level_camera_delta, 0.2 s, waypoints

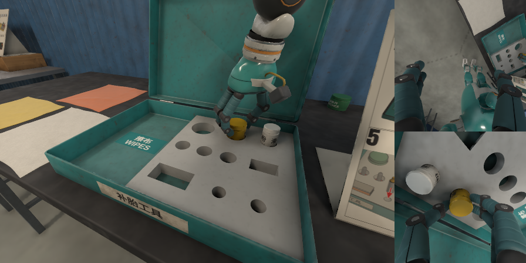R 92 183 326, -8 98 18, -93 0 -37, 34, tips 0 -26 145, 12 25 147, -12 25 146. L -390 -243 100, 0 100 0, 85 0 52, 126, tips 0 75 145, 12 -74 147, -12 -74 147. Base. Head -31 32. Camera 241, 0 52 85, 100 0 0

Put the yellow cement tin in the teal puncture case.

R500504500500500500485t500514495i500488497m500488496 E501500
